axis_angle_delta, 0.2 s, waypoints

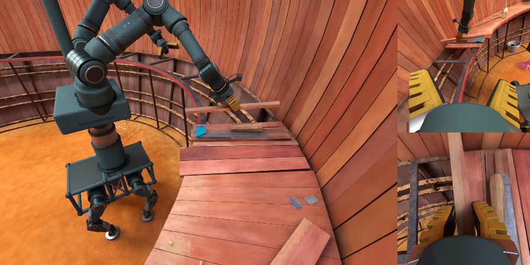R 590 -472 104, 59 -23 -77, -36 -93 0, 28. L 528 102 238, 6 -94 -32, -91 9 -41, 87. Camera 58 -1041 479, 42 70 -57, 86 -51 0

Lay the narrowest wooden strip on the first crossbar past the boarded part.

right position: 2.5 4.8 -0.9; rotation: 0.08 -0.16 0.98 0.9; gripper: 0.6
left position: 0.0 0.0 0.0; gripper: 8.7
